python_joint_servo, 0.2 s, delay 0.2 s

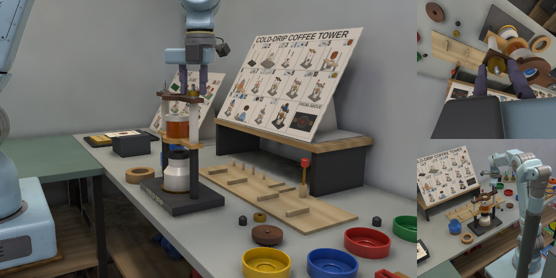R joints 16 16 2 102 -21 73 107, 499 -118 1079, 0 0 -100, -62 78 0, 34. Torso joints 501. Camera 115 -840 1146, 48 85 -21, 87 -49 0
arm.servo_j([0.287, 0.287, 0.032, 1.776, -0.365, 1.272, 1.864])
arm.gripper.move(0.034)
torso.move(0.501)

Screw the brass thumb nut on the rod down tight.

arm.servo_j([0.389, 0.298, 0.188, 1.765, -0.419, 1.276, 1.301])
